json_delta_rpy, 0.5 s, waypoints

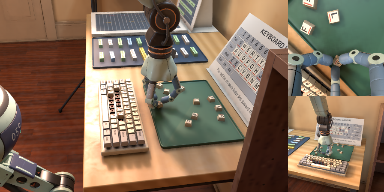R 431 26 16, 0 0 -100, 49 -87 0, 15, tips 0 -15 131, 15 6 132, -14 7 133. Base. Camera 325 -637 480, 8 83 -55, 100 -9 1

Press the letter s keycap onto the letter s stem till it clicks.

{"arm": {"position": {"x": -53.2, "y": 21.7, "z": 42.9}, "rotation": {"roll": 0.3, "pitch": 0.1, "yaw": 28.1}, "grip": 0.00, "thumb": {"thumb_x": 0.0, "thumb_y": 0.2, "thumb_z": -0.1}, "index": {"index_x": -4.4, "index_y": -0.5, "index_z": -2.6}, "middle": {"middle_x": 4.5, "middle_y": -0.9, "middle_z": -2.5}}, "base": {"forward": 0.0, "left": -0.1, "turn_left": 0.0}}
